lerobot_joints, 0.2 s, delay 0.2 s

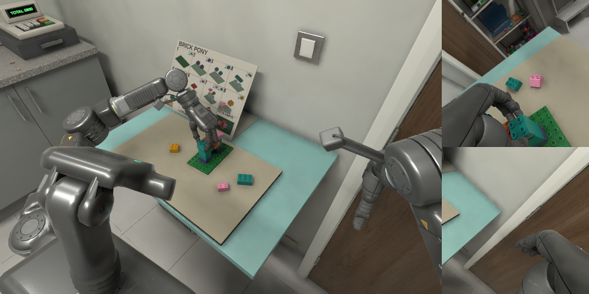R joints 147 65 -79 105 -82 106 -138, 421 -318 295, 0 0 -100, 100 0 0, 96, tips 15 -12 123, 21 106 124, 4 106 125, -13 107 122, -28 104 102. L joints 110 39 -78 77 122 -85 -52, 551 143 106, -1 0 -100, 8 100 0, 26, tips 15 -25 124, 24 -66 125, 7 -66 125, -10 -43 56, -22 -42 51. Torso joints 147. Base. Camera 58 -241 681, 61 39 -69, 53 -85 -1
{"right_j1.pos": 146.8, "right_j2.pos": 64.7, "right_j3.pos": -79.0, "right_j4.pos": 105.2, "right_j5.pos": -82.2, "right_j6.pos": 106.0, "right_j7.pos": -138.1, "right_grip.pos": 100, "right_thumb_x.pos": 14.9, "right_thumb_y.pos": -12.0, "right_thumb_z.pos": 123.1, "right_index_x.pos": 21.1, "right_index_y.pos": 105.6, "right_index_z.pos": 124.2, "right_middle_x.pos": 3.9, "right_middle_y.pos": 106.3, "right_middle_z.pos": 125.3, "right_ring_x.pos": -12.5, "right_ring_y.pos": 106.7, "right_ring_z.pos": 121.6, "right_little_x.pos": -28.1, "right_little_y.pos": 104.4, "right_little_z.pos": 102.2, "left_j1.pos": 110.0, "left_j2.pos": 39.0, "left_j3.pos": -78.1, "left_j4.pos": 77.3, "left_j5.pos": 122.2, "left_j6.pos": -84.8, "left_j7.pos": -51.6, "left_grip.pos": 27, "left_thumb_x.pos": 14.8, "left_thumb_y.pos": -24.8, "left_thumb_z.pos": 124.1, "left_index_x.pos": 23.6, "left_index_y.pos": -65.7, "left_index_z.pos": 125.1, "left_middle_x.pos": 6.6, "left_middle_y.pos": -65.5, "left_middle_z.pos": 125.2, "left_ring_x.pos": -9.9, "left_ring_y.pos": -43.4, "left_ring_z.pos": 55.7, "left_little_x.pos": -22.0, "left_little_y.pos": -41.7, "left_little_z.pos": 50.7, "t1.pos": 147.1, "forward.pos": 0.0, "left.pos": 0.0, "turn_left.pos": 0.0}

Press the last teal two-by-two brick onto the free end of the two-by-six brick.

{"right_j1.pos": 146.8, "right_j2.pos": 64.8, "right_j3.pos": -79.0, "right_j4.pos": 105.2, "right_j5.pos": -82.2, "right_j6.pos": 106.0, "right_j7.pos": -138.1, "right_grip.pos": 100, "right_thumb_x.pos": 14.9, "right_thumb_y.pos": -12.0, "right_thumb_z.pos": 123.1, "right_index_x.pos": 21.1, "right_index_y.pos": 105.6, "right_index_z.pos": 124.3, "right_middle_x.pos": 3.9, "right_middle_y.pos": 106.3, "right_middle_z.pos": 125.3, "right_ring_x.pos": -12.6, "right_ring_y.pos": 106.7, "right_ring_z.pos": 121.6, "right_little_x.pos": -28.2, "right_little_y.pos": 104.3, "right_little_z.pos": 102.2, "left_j1.pos": 109.6, "left_j2.pos": 38.7, "left_j3.pos": -78.1, "left_j4.pos": 77.1, "left_j5.pos": 121.9, "left_j6.pos": -84.6, "left_j7.pos": -51.9, "left_grip.pos": 11, "left_thumb_x.pos": 17.9, "left_thumb_y.pos": -50.9, "left_thumb_z.pos": 116.0, "left_index_x.pos": 21.5, "left_index_y.pos": -52.5, "left_index_z.pos": 121.2, "left_middle_x.pos": 5.4, "left_middle_y.pos": -52.3, "left_middle_z.pos": 120.1, "left_ring_x.pos": -10.1, "left_ring_y.pos": -43.7, "left_ring_z.pos": 55.6, "left_little_x.pos": -21.3, "left_little_y.pos": -41.7, "left_little_z.pos": 51.5, "t1.pos": 147.1, "forward.pos": 0.0, "left.pos": 0.0, "turn_left.pos": 0.0}
